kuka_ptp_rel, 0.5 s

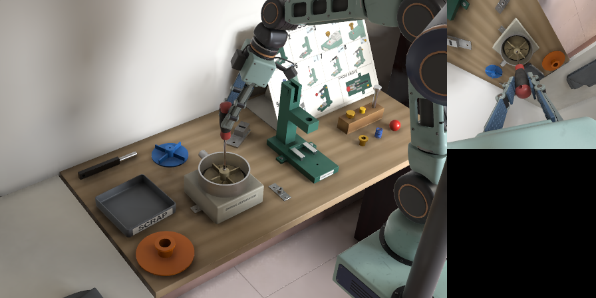R joints 1 10 9 107 20 51 -63, 505 141 1047, 19 32 -93, -86 50 -1, 32. Torso joints 309. Base. Camera -466 935 1949, 61 -49 -63, -61 -79 3

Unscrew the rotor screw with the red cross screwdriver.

PTP_REL {A1 7.71, A2 17.04, A3 11.31, A4 -22.63, A5 -8.69, A6 26.39, A7 -49.68}
GRIP(1.1)
SET_torso({t1 1.0})
